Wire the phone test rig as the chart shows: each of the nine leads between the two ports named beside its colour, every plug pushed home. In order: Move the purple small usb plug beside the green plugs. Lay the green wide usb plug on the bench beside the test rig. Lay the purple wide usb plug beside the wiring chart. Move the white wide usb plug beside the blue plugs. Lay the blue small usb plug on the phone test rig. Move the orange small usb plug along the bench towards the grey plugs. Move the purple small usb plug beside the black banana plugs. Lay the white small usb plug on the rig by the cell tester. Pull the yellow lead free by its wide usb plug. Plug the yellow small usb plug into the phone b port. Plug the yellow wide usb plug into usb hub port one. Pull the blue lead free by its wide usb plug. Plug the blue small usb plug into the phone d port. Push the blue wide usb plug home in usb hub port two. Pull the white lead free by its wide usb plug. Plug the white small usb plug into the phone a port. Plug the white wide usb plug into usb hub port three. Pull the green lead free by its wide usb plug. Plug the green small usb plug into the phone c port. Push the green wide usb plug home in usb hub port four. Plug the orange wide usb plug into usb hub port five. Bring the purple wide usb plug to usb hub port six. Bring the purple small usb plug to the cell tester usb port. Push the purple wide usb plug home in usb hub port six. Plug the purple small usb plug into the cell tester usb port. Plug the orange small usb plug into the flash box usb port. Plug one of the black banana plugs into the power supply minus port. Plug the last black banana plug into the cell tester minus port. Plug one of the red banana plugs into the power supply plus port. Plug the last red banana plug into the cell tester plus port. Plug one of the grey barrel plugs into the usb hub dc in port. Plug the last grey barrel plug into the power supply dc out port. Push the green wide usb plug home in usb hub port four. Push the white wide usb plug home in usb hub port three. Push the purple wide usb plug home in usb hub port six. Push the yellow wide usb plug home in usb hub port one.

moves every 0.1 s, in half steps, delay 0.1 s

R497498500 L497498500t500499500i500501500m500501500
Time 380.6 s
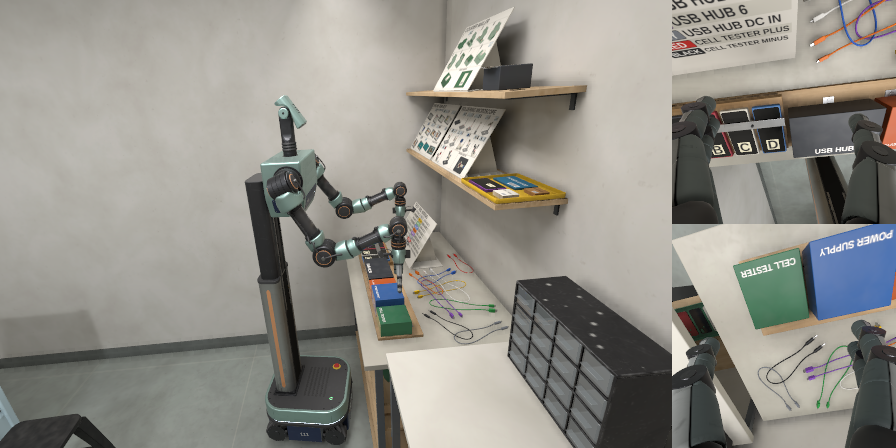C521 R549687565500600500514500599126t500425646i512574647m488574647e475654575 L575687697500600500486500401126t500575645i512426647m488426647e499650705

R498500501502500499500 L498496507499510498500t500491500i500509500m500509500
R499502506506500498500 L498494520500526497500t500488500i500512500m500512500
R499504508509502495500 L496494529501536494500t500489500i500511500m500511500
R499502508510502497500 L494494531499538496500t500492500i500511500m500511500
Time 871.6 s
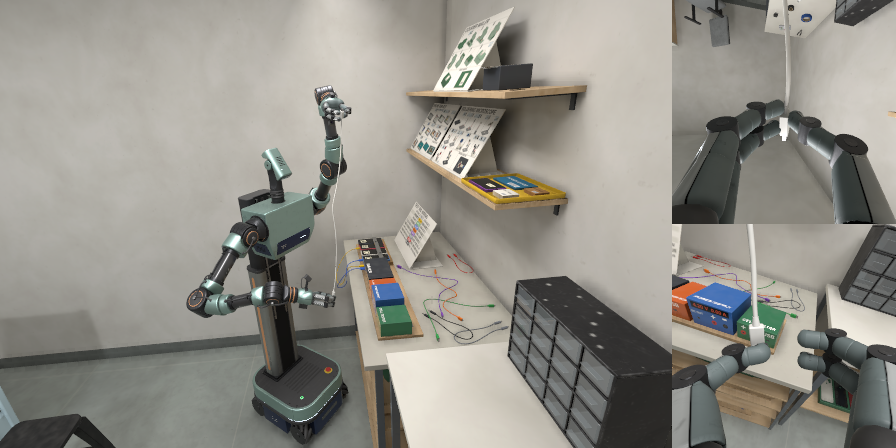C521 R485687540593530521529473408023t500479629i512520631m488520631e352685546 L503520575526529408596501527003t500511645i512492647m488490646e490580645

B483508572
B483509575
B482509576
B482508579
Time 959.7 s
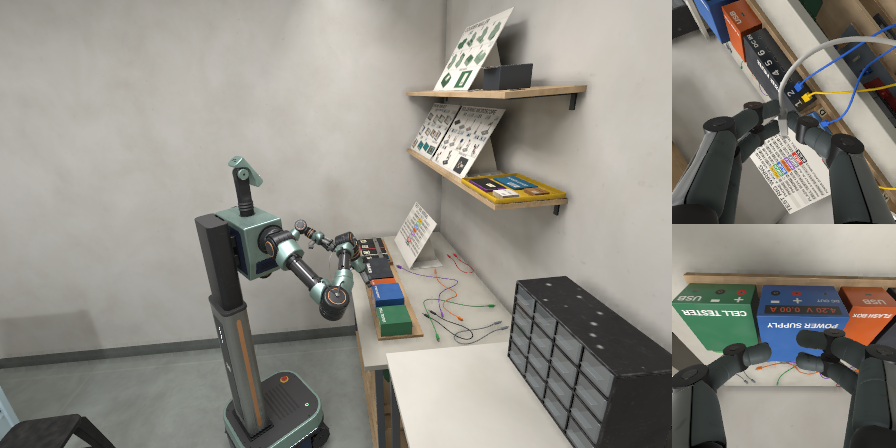C521 R520703588539592503489502599021t500480630i512519631m488518630e483676514 L482706691579550464479576561002t500509646i512490647m488491647e382714668

hold
hold
R496490511506498501500 L489508522512498508500
R495482519510498502500 L480518545527494517500
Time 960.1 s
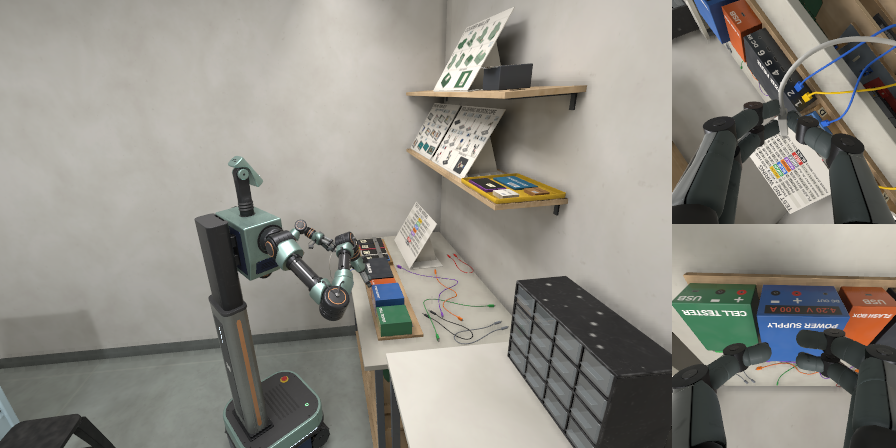C521 R520703588539592503489501599021t500480630i512519631m488518630e483676514 L482706692579550465479576562002t500509646i512490647m488491647e382714668

R495478525511496501500 L476522559532492520500
R493480526510496502500 L476522562532492520500
R493478526511496504500 L474518563532492520500
R493478526513496503500 L474514566534492522500
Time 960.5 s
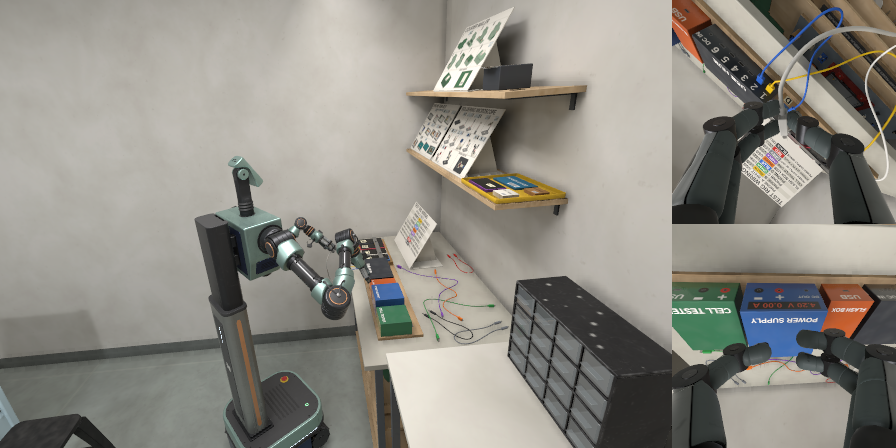C521 R520699594537592511487493599021t500480630i512519631m488518630e484677516 L478711704572568482466556575002t500509646i512490647m488491647e382713672

R494478524511496501500 L474512563531492521500
R492476525513496503500 L471510566531492521500
R492474525513496503500 L471508568534490522500
R492474525511496501500 L468506568534490522500
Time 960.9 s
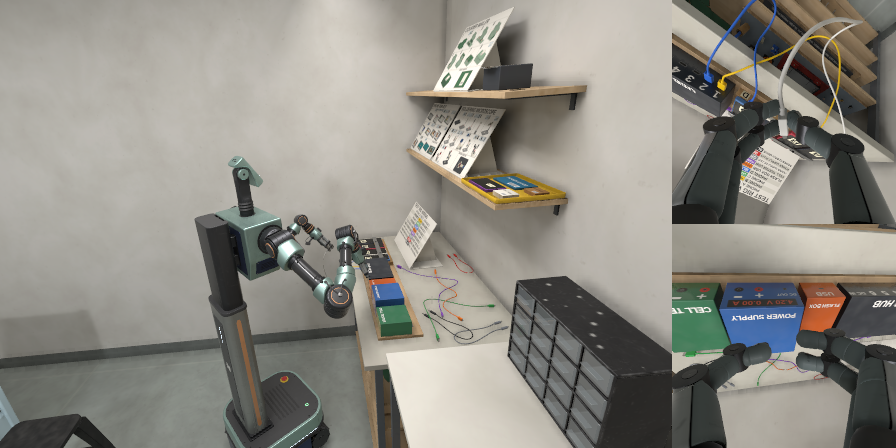C521 R519694600535591520484484597021t500480630i512519631m488518630e486677518 L472714719561579503455532583002t500509646i512490647m488491647e384712676

R491476523510496502500 L467502567531490521500
R491474523511494504500 L465500568532490523500
R491474523513494503500 L466500565530492524500
R492474522511496501500 L464498563529492523500
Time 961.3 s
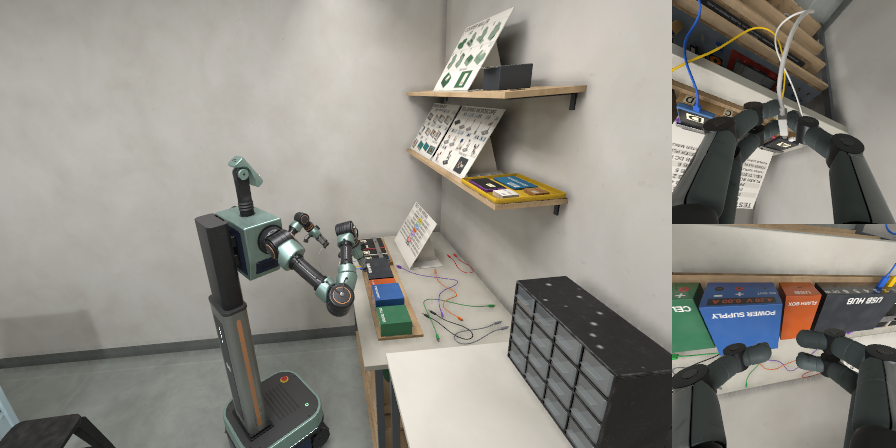C521 R517689605532590529481477595021t500480630i512519631m488518630e488678522 L465715734546585526446504584002t500509646i512490647m488491647e386711678

R489474522511496501500 L463496565530490524500
R488472523510494502500 L460494565530490524500
R489472522510494502500 L460494562529490525500
R489472522511494501500 L461492559529492525500
